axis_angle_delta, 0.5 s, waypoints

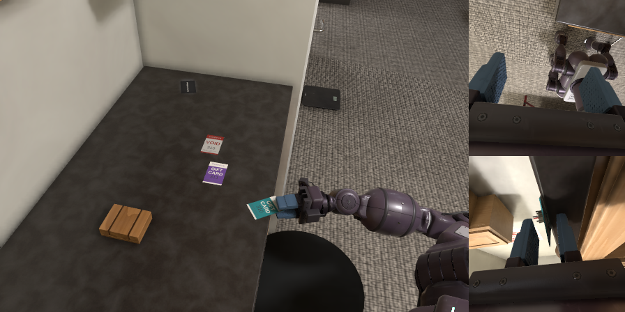R 516 -454 2, 94 34 0, 0 1 -100, 26. L 510 367 103, 0 0 -100, 0 -100 0, 94. Camera 528 200 770, 13 -72 -68, -98 -21 3

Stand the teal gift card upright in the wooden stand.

right position: 0.0 0.0 0.0; gripper: 0.0
left position: 0.0 0.0 0.0
